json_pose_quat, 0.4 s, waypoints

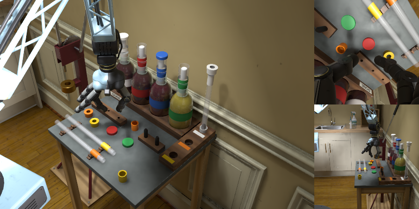R 654 61 132, 0 0 -100, -49 87 0, 32, tips 0 -29 176, 30 122 159, 0 26 178, -30 124 157. Camera -108 -548 935, 68 37 -63, 49 -87 1
{"arm": {"position": [0.654, 0.061, 0.132], "rotation": [0.001, 0.254, -0.967, 0.000], "gripper": 0.032, "thumb": [0.000, -0.029, 0.176], "index": [0.030, 0.122, 0.159], "middle": [0.000, 0.026, 0.178], "ring": [-0.030, 0.124, 0.157]}}

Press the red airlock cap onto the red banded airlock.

{"arm": {"position": [0.648, 0.068, 0.051], "rotation": [-0.003, 0.261, -0.965, 0.000], "thumb": [0.000, -0.028, 0.176], "index": [0.030, 0.126, 0.156]}}
